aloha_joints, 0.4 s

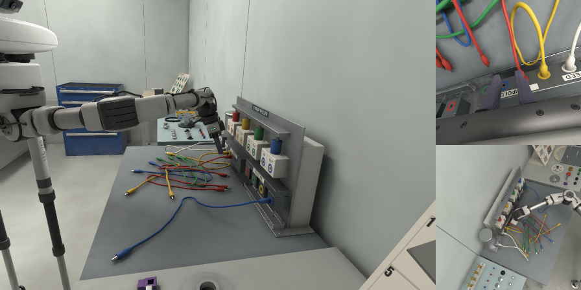R joints 15 101 -90 83 84 -81 56, 831 274 899, 33 6 -94, -22 98 -1, 25. Torso joints 546. Base. Camera 926 -680 1240, -10 94 -32, 99 13 5
[0.270, 1.760, -1.568, 1.455, 1.465, -1.411, 0.982, 0.23, 0.546, 0.000, 0.000, 0.000]

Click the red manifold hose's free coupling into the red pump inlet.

[0.365, 1.725, -1.602, 1.496, 1.429, -1.368, 0.958, 0.23, 0.545, 0.000, 0.000, 0.000]
